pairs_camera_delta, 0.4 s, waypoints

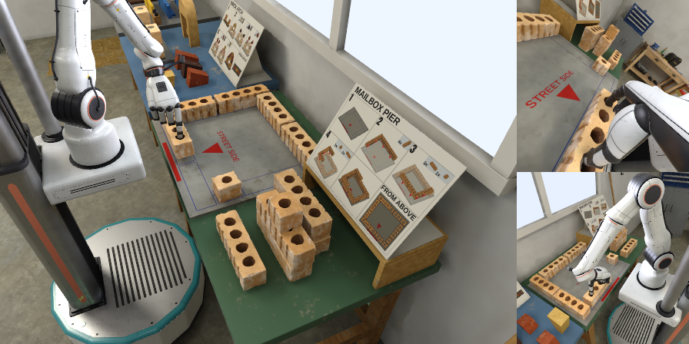R -323 -180 1471, 2 74 67, 40 61 -69, 81, tips 22 -3 177, 22 135 178, 9 64 89, -15 61 79, -31 59 72. Base. Camera 961, -1 -74 -67

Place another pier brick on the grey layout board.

position x=+0 y=+18 z=+16 rotation rx=+0.2 ry=-0.1 rz=+0.0 grip=-15 thumb thumb_x=+1 thumb_y=+28 thumb_z=+1 index index_x=+1 index_y=-28 index_z=+1 middle middle_x=+0 middle_y=+0 middle_z=+1 ring ring_x=+0 ring_y=+0 ring_z=+0 little little_x=+1 little_y=+0 little_z=+0
